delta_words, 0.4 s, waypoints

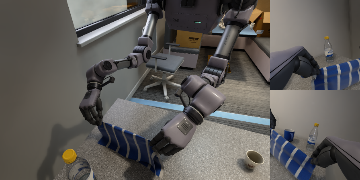R -175 458 399, 25 87 -43, -35 -34 -87, 0, tips 15 40 125, 21 53 126, 5 51 126, -11 47 122, -28 48 109. L 40 422 267, -56 83 1, 53 35 77, 0, tips 15 -40 126, 21 -52 126, 5 -51 126, -11 -47 122, -28 -49 110. Base. Camera 561, -3 60 80, 100 6 0

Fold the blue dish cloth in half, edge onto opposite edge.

R left 2 near 5 open 1t502522491i499486494m500494496r500500500l500500500 L left 4 down 3 near 10 tipaway 0t502477491i499512495m500506497r499500500l500500500 B500500500
